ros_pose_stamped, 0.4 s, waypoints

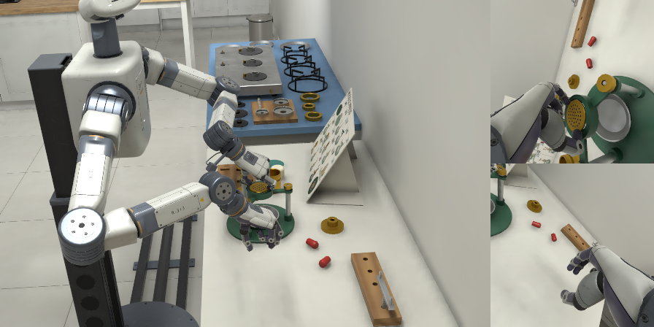R 436 -344 174, 0 -1 -100, 97 24 0, 38, tips 15 20 124, 23 73 126, 6 73 125, -10 40 66, -22 40 59. L 456 8 138, 17 36 -92, -87 48 2, 34, tips 15 -13 111, 16 -79 110, 7 -45 63, -10 -43 55, -22 -42 51. Base. Camera 390 -1559 1047, 1 89 -47, 100 -4 -4
right_pose: {position: {x: 0.4360, y: -0.3442, z: 0.1737}, orientation: {x: 0.616, y: 0.788, z: -0.001, w: 0.003}}
right_gripper: {position: 0.0383}
right_thumb: {thumb_x: 0.0147, thumb_y: 0.0199, thumb_z: 0.1241}
right_index: {index_x: 0.0232, index_y: 0.0732, index_z: 0.1257}
right_middle: {middle_x: 0.0063, middle_y: 0.0733, middle_z: 0.1250}
right_ring: {ring_x: -0.0098, ring_y: 0.0400, ring_z: 0.0658}
right_little: {little_x: -0.0216, little_y: 0.0395, little_z: 0.0592}
left_pose: {position: {x: 0.4558, y: 0.0084, z: 0.1382}, orientation: {x: -0.495, y: 0.845, z: 0.114, w: 0.170}}
left_gripper: {position: 0.0336}
left_thumb: {thumb_x: 0.0146, thumb_y: -0.0134, thumb_z: 0.1109}
left_index: {index_x: 0.0156, index_y: -0.0791, index_z: 0.1100}
left_middle: {middle_x: 0.0066, middle_y: -0.0449, middle_z: 0.0632}
left_ring: {ring_x: -0.0099, ring_y: -0.0432, ring_z: 0.0555}
left_little: {little_x: -0.0217, little_y: -0.0421, little_z: 0.0506}
base: {forward: 0.0000, left: 0.0000, turn_left: 0.000}

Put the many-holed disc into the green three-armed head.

right_pose: {position: {x: 0.4359, y: -0.3442, z: 0.1738}, orientation: {x: 0.615, y: 0.789, z: -0.001, w: 0.003}}
right_gripper: {position: 0.0384}
right_thumb: {thumb_x: 0.0146, thumb_y: 0.0201, thumb_z: 0.1241}
right_index: {index_x: 0.0230, index_y: 0.0733, index_z: 0.1256}
right_ring: {ring_x: -0.0098, ring_y: 0.0400, ring_z: 0.0657}
right_little: {little_x: -0.0214, little_y: 0.0393, little_z: 0.0587}
left_pose: {position: {x: 0.4559, y: 0.0085, z: 0.1433}, orientation: {x: -0.496, y: 0.844, z: 0.114, w: 0.170}}
left_gripper: {position: 0.0393}
left_thumb: {thumb_x: 0.0140, thumb_y: -0.0104, thumb_z: 0.1160}
left_index: {index_x: 0.0147, index_y: -0.0837, index_z: 0.1169}
left_middle: {middle_x: 0.0066, middle_y: -0.0444, middle_z: 0.0652}
left_ring: {ring_x: -0.0102, ring_y: -0.0426, ring_z: 0.0556}
left_little: {little_x: -0.0211, little_y: -0.0417, little_z: 0.0510}
base: {forward: -0.0001, left: 0.0005, turn_left: 0.000}
